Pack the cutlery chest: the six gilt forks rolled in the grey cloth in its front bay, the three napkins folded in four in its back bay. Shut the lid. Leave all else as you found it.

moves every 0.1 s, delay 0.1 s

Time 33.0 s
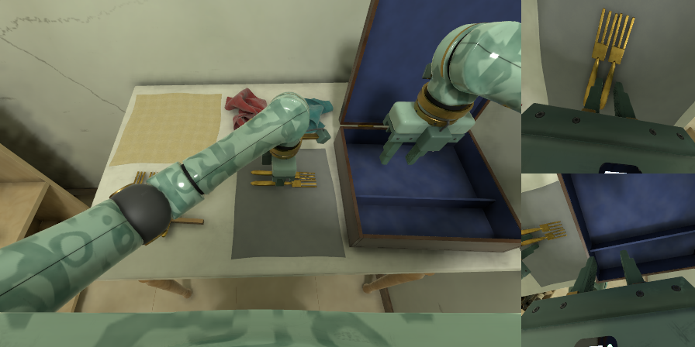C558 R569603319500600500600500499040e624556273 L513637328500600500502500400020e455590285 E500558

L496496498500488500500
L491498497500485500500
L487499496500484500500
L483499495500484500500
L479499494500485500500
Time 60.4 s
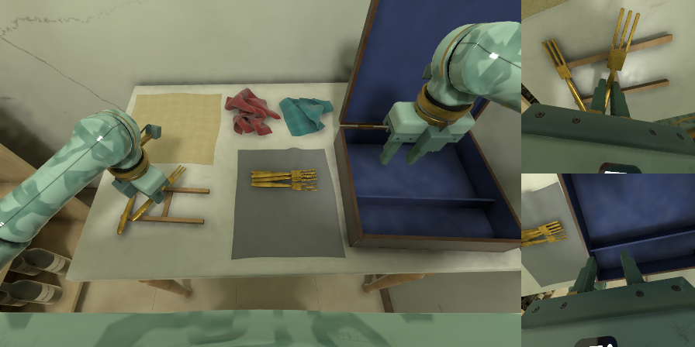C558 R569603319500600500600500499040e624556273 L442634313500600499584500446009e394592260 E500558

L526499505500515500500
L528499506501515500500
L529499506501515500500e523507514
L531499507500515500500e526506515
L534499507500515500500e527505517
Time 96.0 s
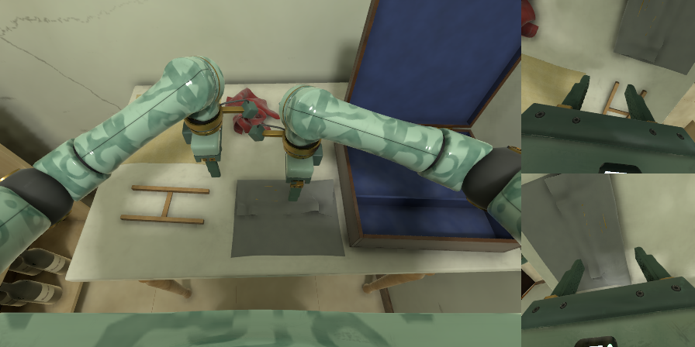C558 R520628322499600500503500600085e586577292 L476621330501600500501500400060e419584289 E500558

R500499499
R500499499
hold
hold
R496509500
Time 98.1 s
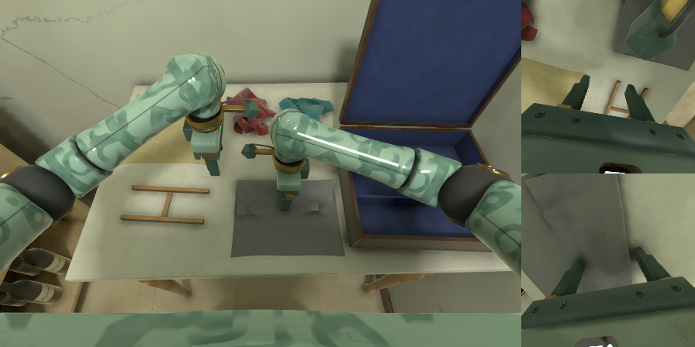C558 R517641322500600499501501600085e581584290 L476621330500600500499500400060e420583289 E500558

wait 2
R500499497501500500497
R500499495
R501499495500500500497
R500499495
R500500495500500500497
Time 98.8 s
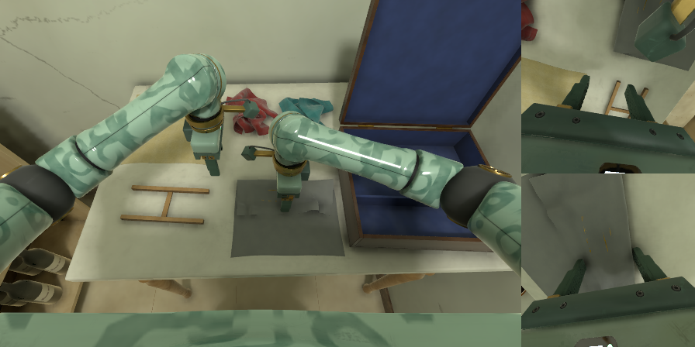C558 R517641321500600500501500600079e582584289 L476621330500600500499500400060e420583289 E500558

R500500495
R500500496500500500497
R500500496
R500500495500500500497
R500499495
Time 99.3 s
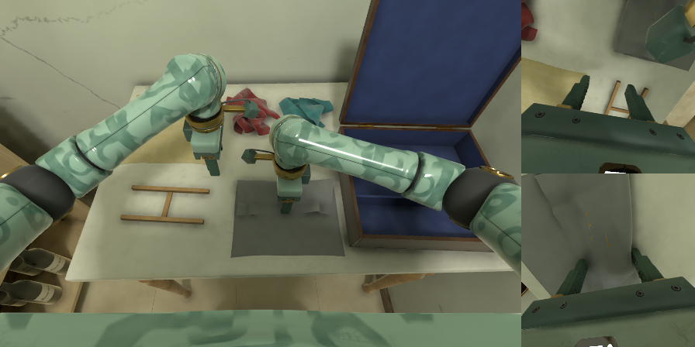C558 R517641319500600500501500600073e582584289 L476621330500600500499500400060e420583289 E500558

R500499496500500500497
R500500497
R500500498499500500497
hold
R500499499500500500497
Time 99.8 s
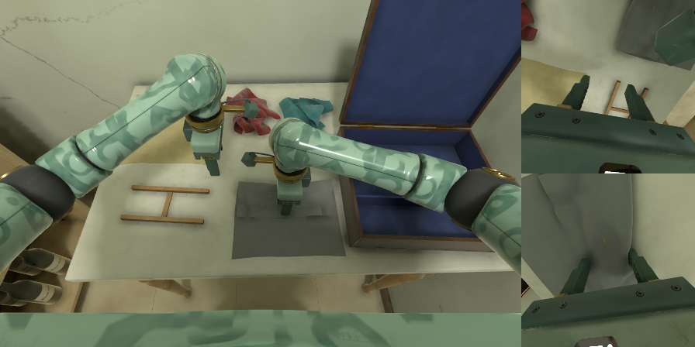C558 R517641317500600499501501600064e583585288 L476621330500600500499500400060e420583289 E500558

hold
R500500499500500500497
hold
R500500500500500500497
hold
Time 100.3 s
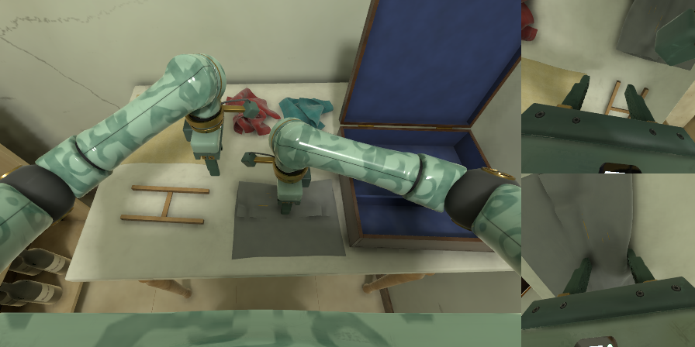C558 R517641317500600499501501600058e583585288 L476621330500600500499500400060e420583289 E500558

R500499499500500500497
R500499499
R500500500500500500497
R500500500
R500499499500500500497
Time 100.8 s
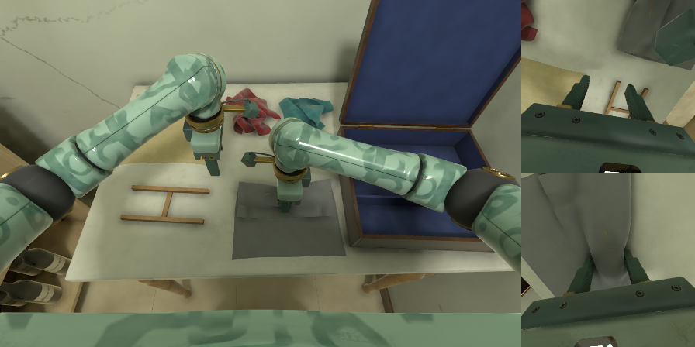C558 R517641317500600499501501600050e583585288 L476621330500600500499500400060e420583289 E500558

hold
R500500500500500500497
R500500500
R500499500500500500497
hold
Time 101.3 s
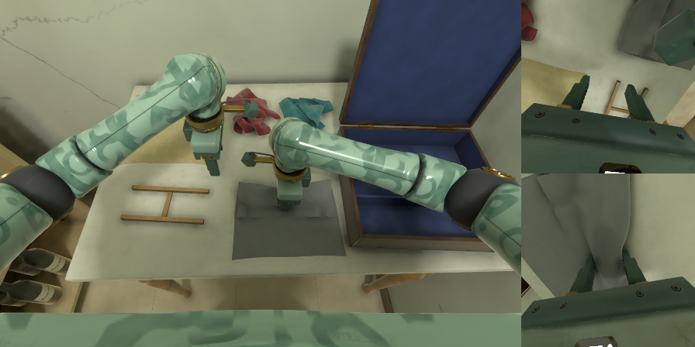C558 R517641317500600499501501600044e583585288 L476621330500600500499500400060e420583289 E500558

R500500499500500500497
R500500499
R500500499500500500497
hold
R500500500500500500497
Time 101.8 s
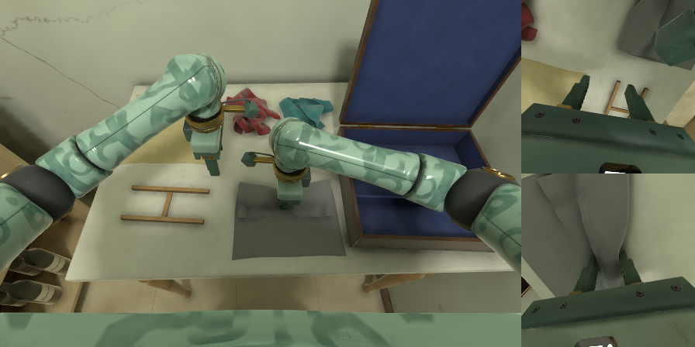C558 R517641317500600499501501600036e583585288 L476621330500600500499500400060e420583289 E500558

hold
R500499500500500500497
hold
R500500500501500500497
hold
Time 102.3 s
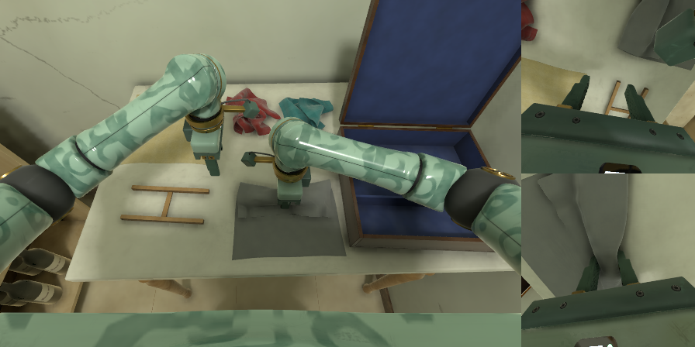C558 R517641317500600499501501600030e583584288 L476621330500600500499500400060e420583289 E500558

R500500499500500500497
hold
R500499500500500500497
hold
R500500500500500500497
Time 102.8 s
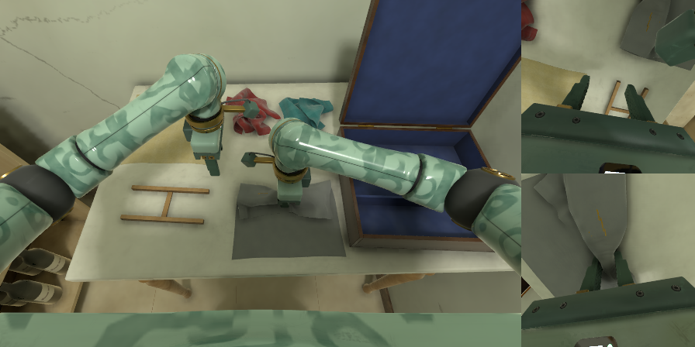C558 R517641317500600500501500600022e583585288 L476621330500600500499500400060e420583289 E500558

hold
R500500499500500500497
hold
R500500500500500500497
hold
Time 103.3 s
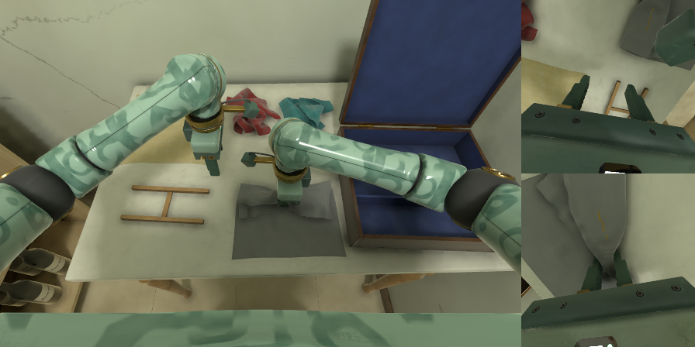C558 R517641317500600499501501600020e583585288 L476621330500600500499500400060e420583289 E500558

hold
hold
hold
hold
hold
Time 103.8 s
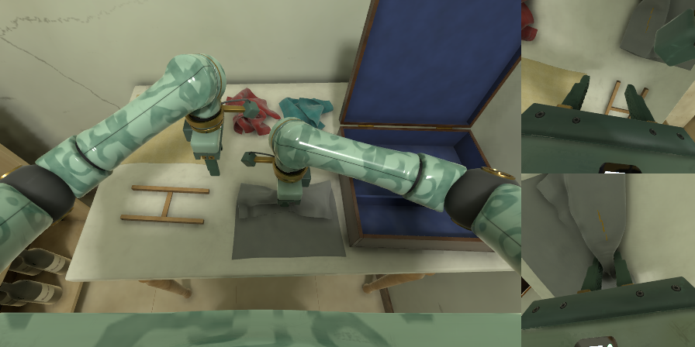C558 R516641317500600499501501600020e583585288 L476621330500600500499500400060e420583289 E500558

R500498500505500500500e503504495
R500496500510500500500
R501496500512500500497
R500496500512500500500
R499495501511500500497
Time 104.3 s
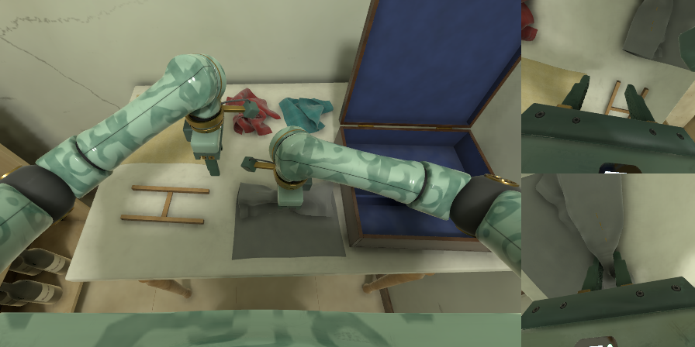C558 R517640317500599513501487599019e585586286 L476621330500600500499500400060e420583289 E500558

R500495501512500500500
R501495501512500500500
R500495501512500500497
R500496501513500499500
R500496501514500499500
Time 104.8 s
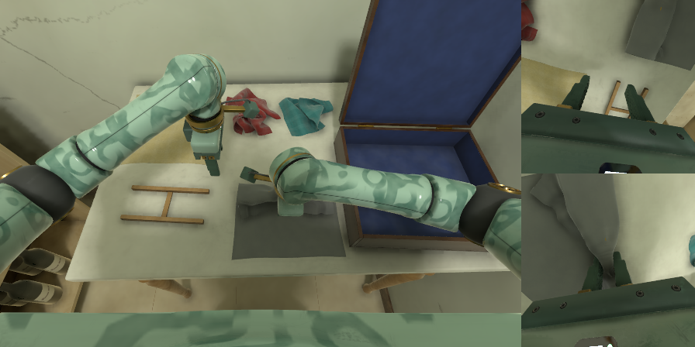C558 R517638318500594535501465594018e587588284 L476621330500600499499499400060e420583289 E500558

R500495502514499500497
R500495501514499500500
R500496501514500500500
R500495502515500500500
R500495502515500500500
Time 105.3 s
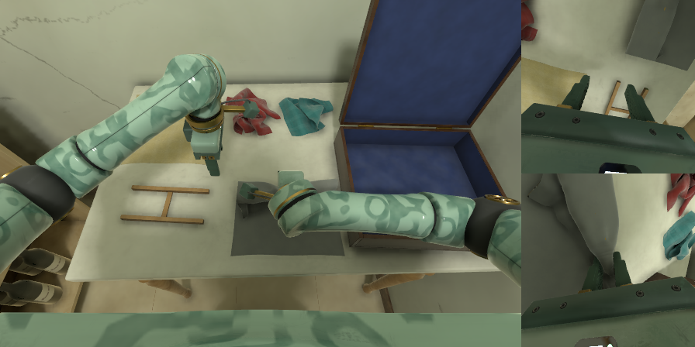C558 R517636319500581558501442581018e588591280 L476621330500600499499499400060e420583289 E500558

R500495501515500500500
R500495501514500500497
R499495501514500500500
R499495502515500500500
R500494502515500500500
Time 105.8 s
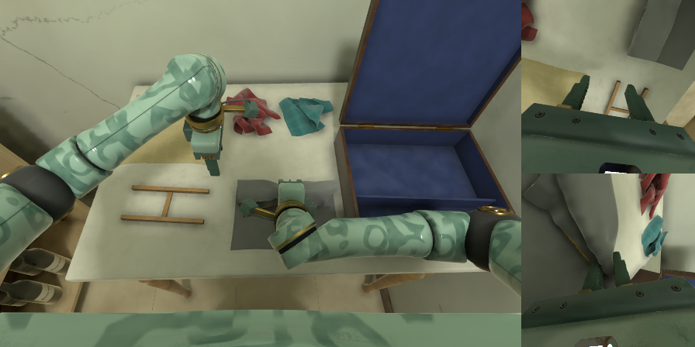C558 R516633320500563578501422563018e589594277 L476621330500600500499500400060e420583289 E500558

R500494501515500500500
R500494501515500500497e497502499
R500494501514500500500
R500494501513500499497
R500497500508500499500
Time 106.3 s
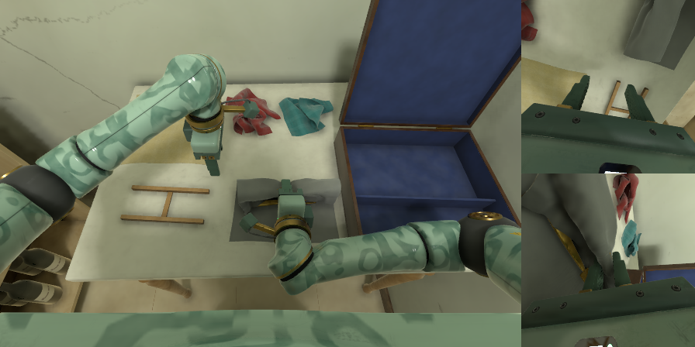C558 R517631321500539592501408539016e587595275 L476621330500600500499500400060e420583289 E500558

R500498500503500500497
R500499499501500500497
hold
R500500499500500500497
R500499500
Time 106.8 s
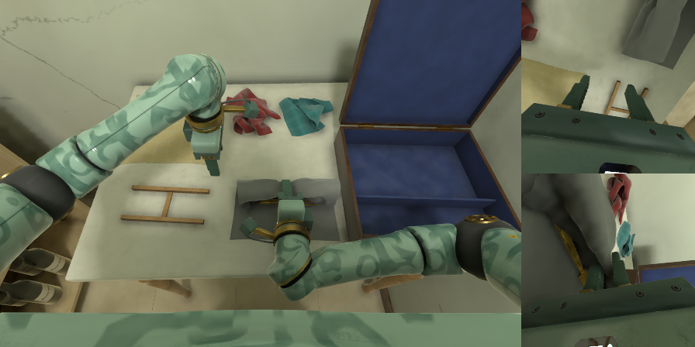C558 R517630321501534594500406534015e587596274 L476621330500600500499500400060e420583289 E500558

hold
hold
hold
hold
hold
hold
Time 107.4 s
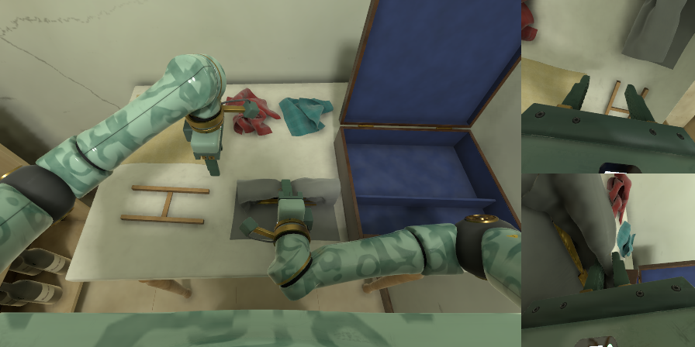C558 R517630321501535594500406535015e587596274 L476621330500600500499500400060e420583289 E500558

hold
R500501501494500500500
R501502502488500500500
R501502502486500500500
R500503501486500500500
R500503501486500500500e501494507
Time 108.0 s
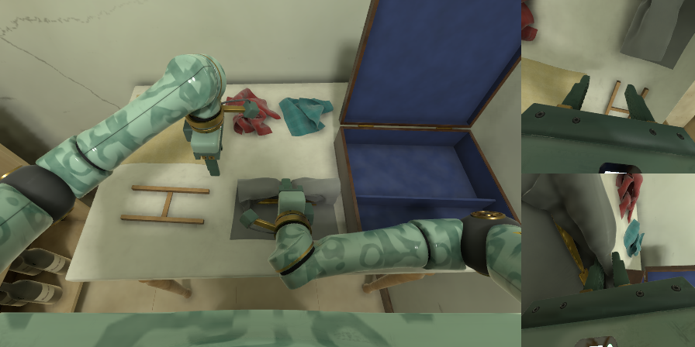C558 R517631322501548588500412548015e588595276 L476621330500600500499500400060e420583289 E500558

R500502501485500500497
R500502502485500500500
R500502502486500500497
R500502502486500500500
R500502502486500500500
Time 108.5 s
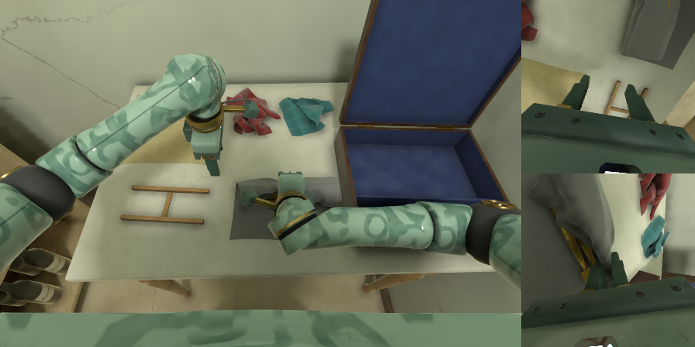C558 R517633323500570572500428570013e589592279 L476621330500600500499500400060e420583289 E500558

R500503502486500500500e498492509
R500504502486500500500
R500504502485500500500
R500505501485500500500
R500505501486500500500
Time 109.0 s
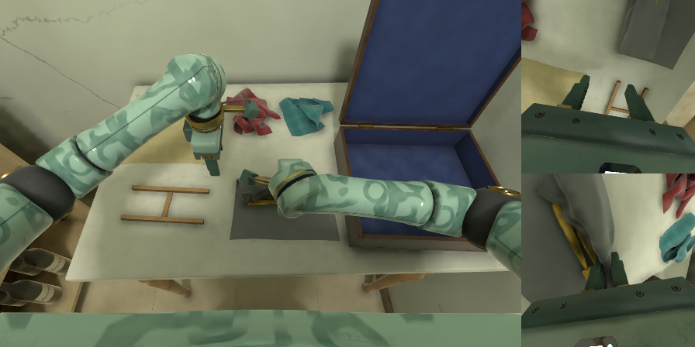C558 R517635324500586550500450586013e588588283 L476621330500600500499500400060e420583289 E500558

R500505501486500500500
R500503501487501501500
R500503501488501501500
R500504501488500500500
R500504501488500500500
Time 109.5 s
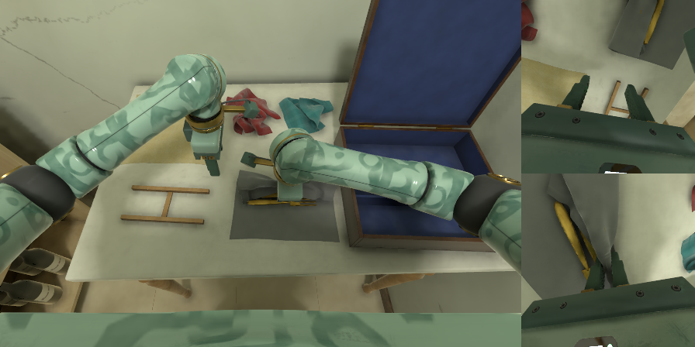C558 R517638325500596527501473596013e585585287 L476621330500600500499500400060e420583289 E500558

R500504500489500501500
R500504500489500501500
R500504500489500500500
R500503500489500500500
hold
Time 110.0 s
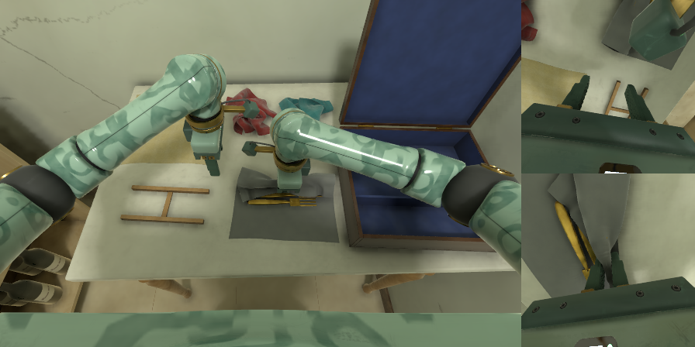C558 R517640325500600506501494600013e581583290 L476621330500600500499500400060e420583289 E500558

R500501499498500500500
hold
hold
hold
R501501500500500500532
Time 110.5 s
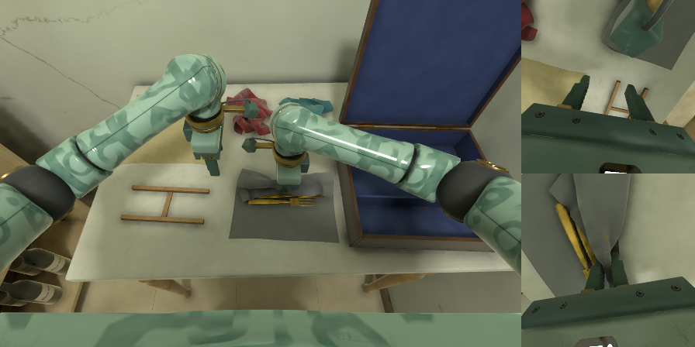C558 R516640325500600500501500600013e580583291 L476621330500600500499500400060e420583289 E500558

hold
R500500499
hold
hold
R500499500
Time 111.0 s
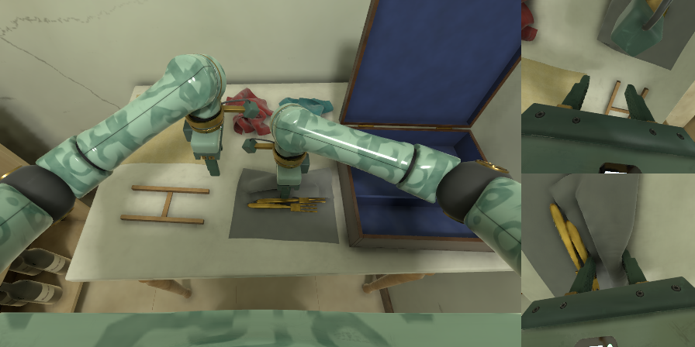C558 R517641325500600500501500600045e580583290 L476621330500600499499499400060e420583289 E500558

R500498500
R500491500
R500483500
R500476500
R501474500500501500497
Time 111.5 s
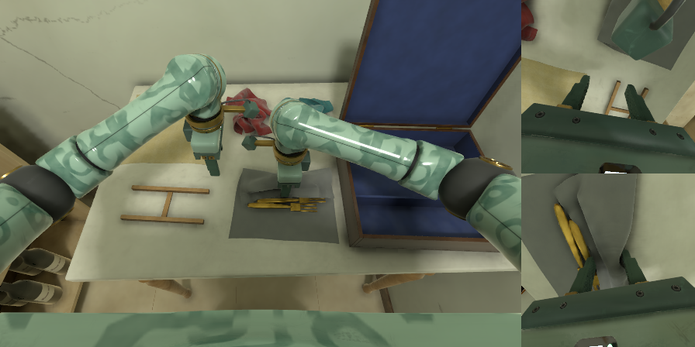C558 R517637325500600500501500600045e581581292 L476621330500600500499500400060e420583289 E500558

R501478500500506500500
R502483499500512500497
R504486499500515499500
R506487499499515500497
R508487499499515500500
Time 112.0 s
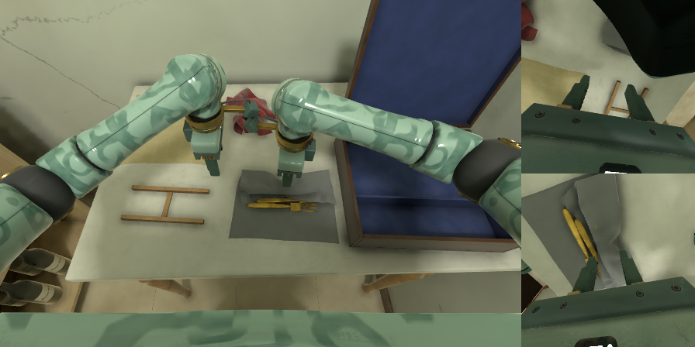C558 R518626325500600500515500599039e583575295 L476621330500600500499500400060e420583289 E500558

R509488498500515500496
R511489497500515500500
R513489497500515500500
R515490497500515500500
R516492496500514499500
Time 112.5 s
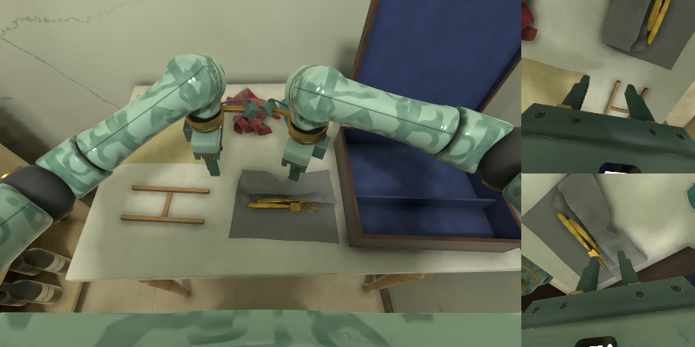C558 R523620324500600500543500590032e590569296 L476621330500600500499500400060e420583289 E500558

R518493496499514499500
R519494497499515500500
R520496496500515500500
R520498495500513500500
R513499497500508500500
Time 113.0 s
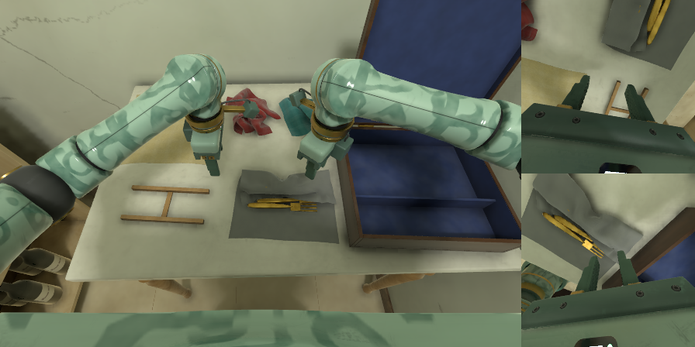C558 R533617323500600500566500575032e599565293 L476621330500600499499499400060e420583289 E500558

Re503502497
hold
hold
R504500498500494500496 L505502495500500500495
R507501496500488500500 L511504491
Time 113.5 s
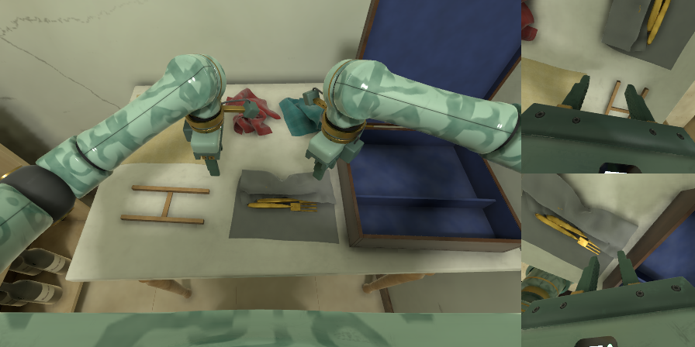C558 R536617322500600500571500570032e602565291 L476621330500600500499500400060e420583289 E500558

R509502495500485500500 L514506489500500500495
R508503495500485500500 L513506490
R508504496500485500500 L511507490500500500495e508508496
R507505496500485500500 L511507491
R507505497500485500500 L510507492500500500495
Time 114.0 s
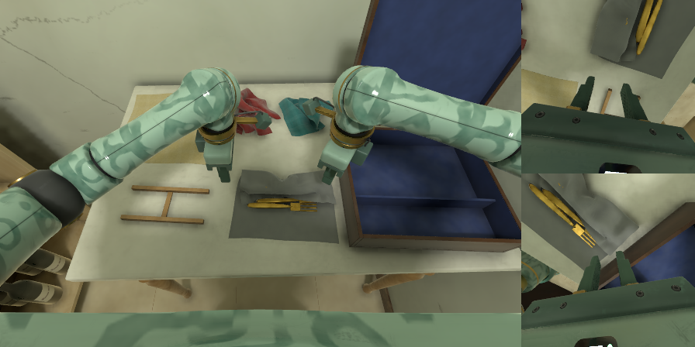C558 R540618320500600499551501586028e605567288 L483624325500600499499499400045e423586288 E500558

R506506497500485500500 L509508492
R505507497500485500500 L508508492500500500495
R504508497500485500500 L507508494
R504509498500486500500 L506509495500500500495
R503509499500486500500 L505510495
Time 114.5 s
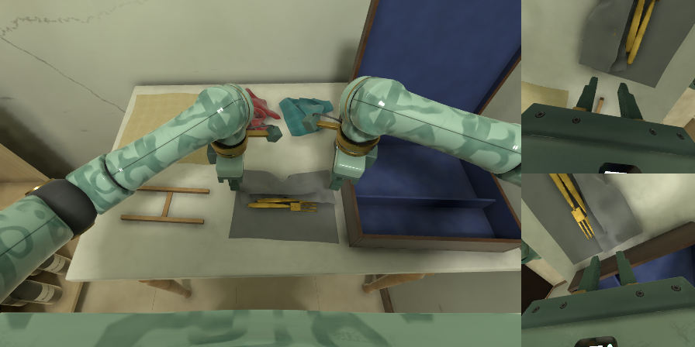C558 R543622318500600499524501597028e607570285 L488628321500600499500499400035e427589286 E500558

R502509499500485500500e500510494 L504509496
R501510499500486500500 L503509497
R501512499500492500500 L502510497
R501514499 L501510497
R501517499 L501511498e503509491
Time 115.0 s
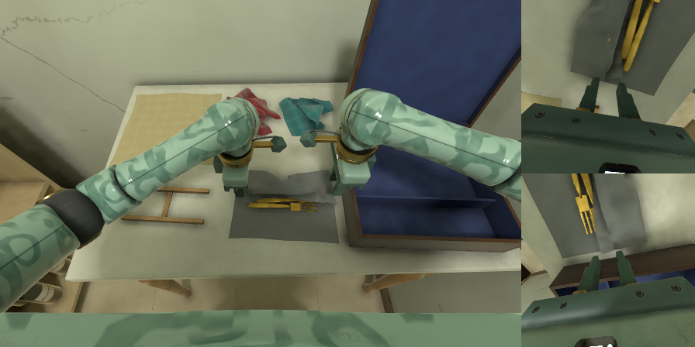C558 R545628318500600499501501600028e607574282 L490634319500600499500499400030e429592284 E500558

R500520500 L501512498
R500522500 L501512499
R500521500 L500511500
R500512500 L500507500
R500504499
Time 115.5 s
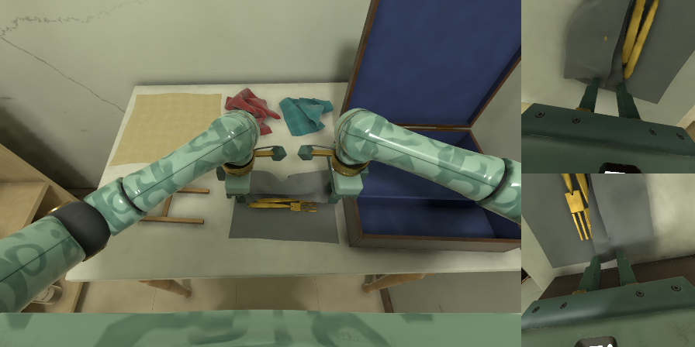C558 R545639318500600499501501600028e605580279 L490640319500600499500499400030e430596280 E500558

hold
hold
R500499500
hold
R500500500 L500501499
R500502500 L500502499
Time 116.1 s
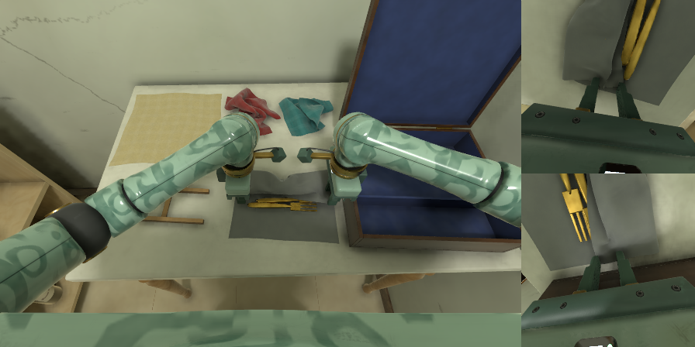C558 R545640318500600499501501600028e605580279 L490641319500600499500499400030e430596280 E500558

R500503500 L500503499
R500504499 L500504500500501500497
R500503499 L500503500
hold
hold
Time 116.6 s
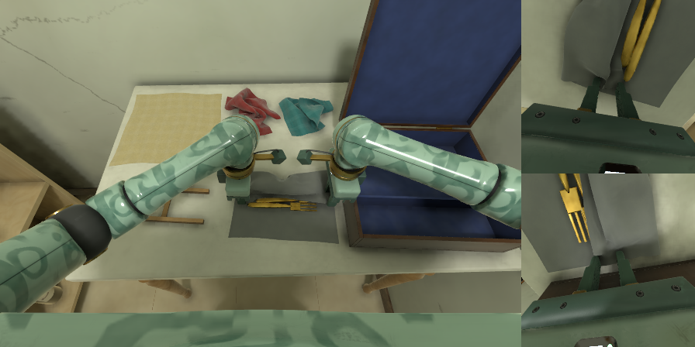C558 R545641318500600499501501600028e605581279 L490642319500600499499499400027e431597280 E500558

hold
hold
R500500500500499500496 L500501500500499500496
hold
R499500500500500500497
L499501499500500500497
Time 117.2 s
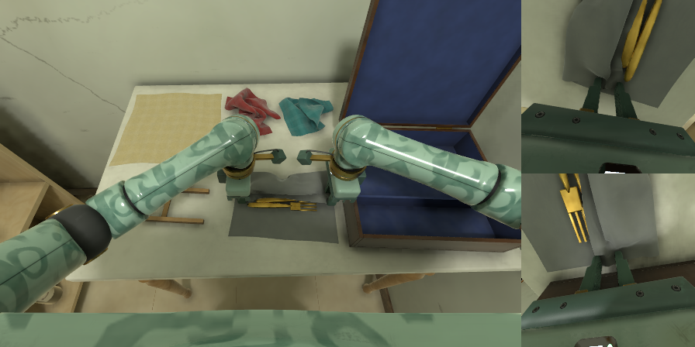C558 R545641318500600499500501600021e605581279 L490642319500600499500499400023e431597280 E500558

hold
hold
R500500499500500500496 L500501500500500500496
hold
hold
